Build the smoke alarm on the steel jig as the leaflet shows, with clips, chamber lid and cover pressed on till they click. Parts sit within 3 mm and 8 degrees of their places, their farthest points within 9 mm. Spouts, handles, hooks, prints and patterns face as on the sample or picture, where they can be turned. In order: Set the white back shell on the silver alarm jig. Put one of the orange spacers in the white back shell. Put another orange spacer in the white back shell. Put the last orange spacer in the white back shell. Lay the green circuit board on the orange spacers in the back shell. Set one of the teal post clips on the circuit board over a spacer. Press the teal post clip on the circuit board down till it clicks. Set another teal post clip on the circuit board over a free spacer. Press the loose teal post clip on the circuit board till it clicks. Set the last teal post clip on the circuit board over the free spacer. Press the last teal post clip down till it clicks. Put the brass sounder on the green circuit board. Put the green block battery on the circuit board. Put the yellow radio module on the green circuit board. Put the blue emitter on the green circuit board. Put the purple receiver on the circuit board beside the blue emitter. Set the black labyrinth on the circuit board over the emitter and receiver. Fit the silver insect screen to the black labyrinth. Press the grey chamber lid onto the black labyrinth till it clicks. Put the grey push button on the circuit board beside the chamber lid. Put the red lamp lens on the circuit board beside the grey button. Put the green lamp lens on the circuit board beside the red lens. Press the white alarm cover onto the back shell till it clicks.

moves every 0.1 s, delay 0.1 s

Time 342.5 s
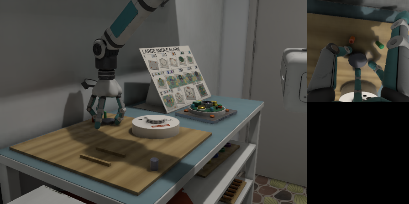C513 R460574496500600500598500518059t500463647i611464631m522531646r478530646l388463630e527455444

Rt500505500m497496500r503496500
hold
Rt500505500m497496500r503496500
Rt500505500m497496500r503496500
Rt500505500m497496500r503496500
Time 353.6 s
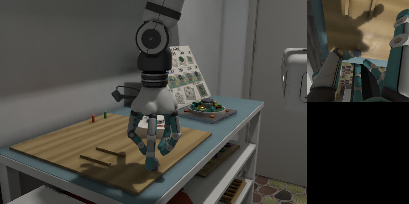C513 R502565407501600500597499523029t500477647i613463629m513518646r487518646l388463630e543409400

hold
hold
R501500501
hold
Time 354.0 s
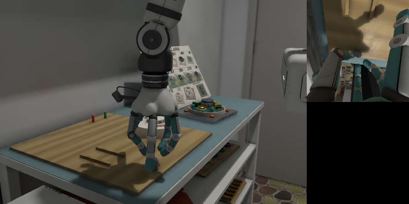C513 R502565407500600500597500523029t500477647i612463629m513518646r487518646l388463630e542409400

hold
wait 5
R502499502
hold
hold
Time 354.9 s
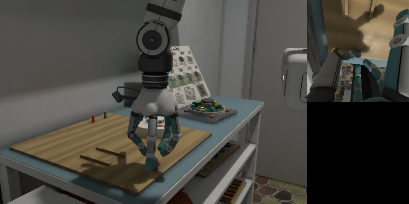C513 R502565407500600500597500523029t500477647i612463629m513518646r487518646l388463630e542409400

hold
R501503502
R501507503
R501510502
R501511501
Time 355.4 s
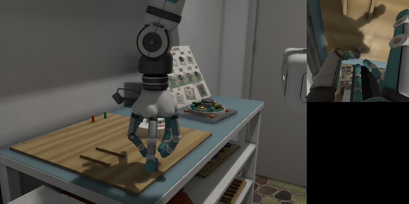C513 R502567408500600500597500523029t500477647i612463629m513518646r487518646l388463630e541410401

R501509500
R501506500
R501503500
R501501501
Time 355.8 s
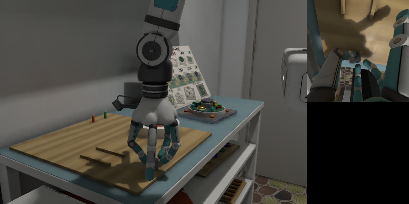C513 R502571408500600500597500523029t500477647i612463629m513518646r487518646l388463630e537413401

hold
Rt500503500m499498500r501498500
Rt500505500m498497500r502497500
hold
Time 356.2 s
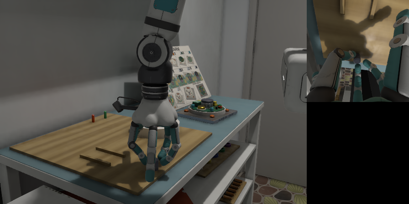C513 R502571408500600500597500523027t500479647i612463629m513518646r487517646l388463630e537413402

Rt500505500m497497500r502497500
Rt500505500m498497500r502497500
Rt500505500m498497500r502497500
Rt500500499m498496500r500501500
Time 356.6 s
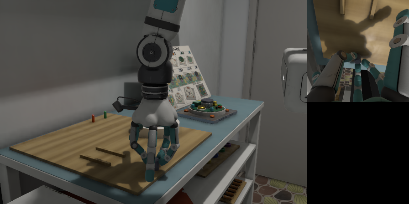C513 R502571408500600500597500523019t500484647i612463629m510514646r489515647l388463630e537413402

Rt500499499m497496500
Rt500503499m500500499r501499500
Rt500507497i499501501m499499498r503496498l500501500
Rt500508497i495502504m499499498r503495498l503501503
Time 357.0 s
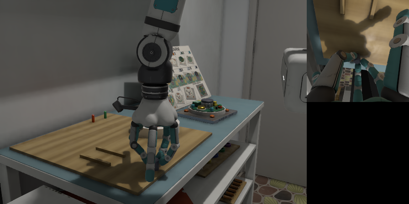C513 R502571408500600500597500523017t500484647i612463629m509512646r489515647l388464630e537413402

Ri494502505l505502504
R501496500i494502505m498496498r503494497l505501504
R501490500i494502505m497495498r503493497l505501504
R504482506500499500500t500506497i494502505l506502505
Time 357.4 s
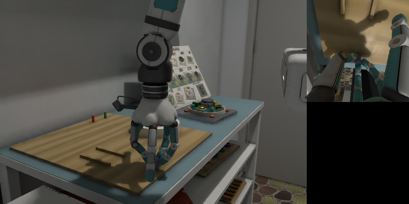C513 R502570408500600500597500523016t500486646i606465634m509513646r490515647l394466635e537413401

R509475515500497500500i494502504l506502505
R516474527500496500500t500507497i494502504
R522480539500494500500i494502504r504494496
R525489546500493500500t500508496i493502504m497496497r504493496
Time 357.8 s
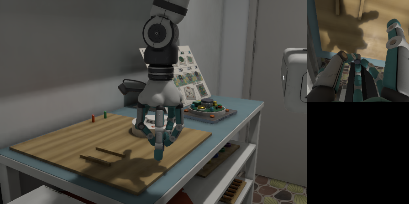C513 R506561416500600500596500527016t500485647i599468640m509512646r490514647l399467640e547406403

R526495549500493500500t500509496i493502504m497495497r505492496
R527498549500492499500t500509495i495502503r505492496
R528499549500492499500i496502502
R527500549501493500500i497501501r505492495
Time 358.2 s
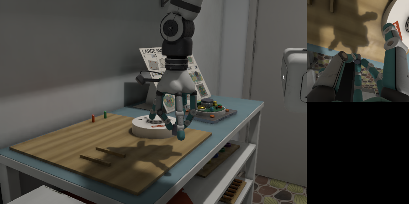C513 R517558437500600499592500538015t500486647i593470644m509512646r490515647l400467640e554404413

R527500549501493500500
R527500549501492500500
R527500550501492500500
R527500549501493499500
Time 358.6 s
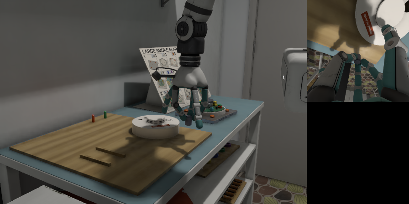C513 R528559458500600499588501548015t500486647i590471645m509512646r490514647l400467640e560405424

R527500549501493499500
R527500549501492500500
R527500549500492500500i499500501
R526499549500493500500
